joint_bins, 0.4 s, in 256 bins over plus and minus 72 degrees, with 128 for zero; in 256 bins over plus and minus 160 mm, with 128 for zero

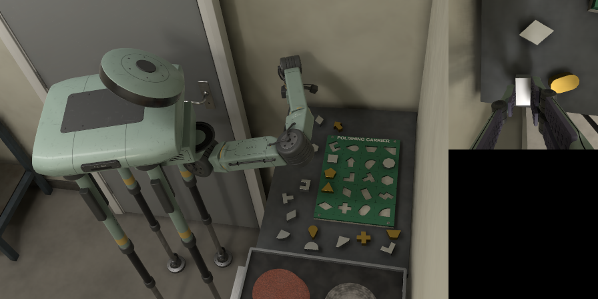R joints 26 109 -81 117 -69 89 100, 568 245 42, 0 0 -100, -14 -99 0, 21. Torso joints 601. Base. Camera 557 -1157 1578, -14 63 -76, 98 -2 -19

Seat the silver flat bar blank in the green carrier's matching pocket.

142 125 138 126 130 138 88 33 128 128 128 128
